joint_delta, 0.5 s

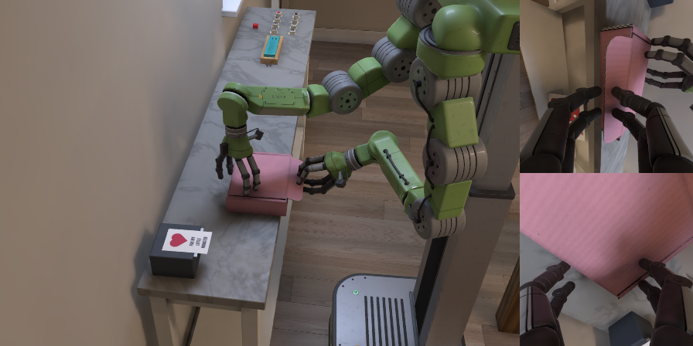R joints -22 20 30 53 145 125 24, 549 38 66, -3 16 -99, -72 69 13, 98, tips 18 -59 146, 18 55 147, -18 58 147, -18 -58 147. L joints -69 -36 25 103 102 87 50, 361 -3 46, 82 -2 -57, 57 -1 82, 12, tips 18 14 146, 18 -14 146, -18 -14 147, -18 16 147. Torso joints 775. Base. Camera 353 1304 1154, 8 -77 -64, -99 -10 0

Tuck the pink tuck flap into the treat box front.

R501500499499501499499499t501502501i500502500m500500500r500499499 L502510488484485482524497t500498500i500502500m500502500r500496501 B500500500
